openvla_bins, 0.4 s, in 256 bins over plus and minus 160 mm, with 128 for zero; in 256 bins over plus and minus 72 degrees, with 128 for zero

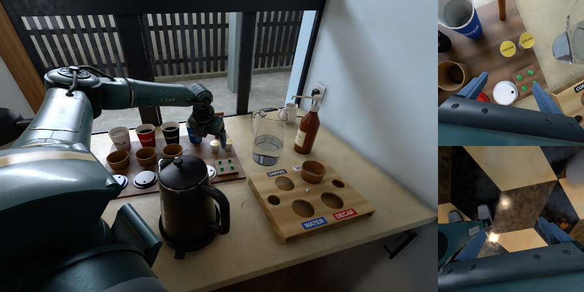R 302 925 322, 1 81 59, 73 39 -55, 110. L -30 -16 760, 13 61 78, 91 24 -34, 94. Base. Head 44 37. Camera 1422, 0 -80 -60

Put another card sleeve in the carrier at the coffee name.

128 128 128 128 128 128 255 53 119 147 126 121 124 217 128 128 128 128 128
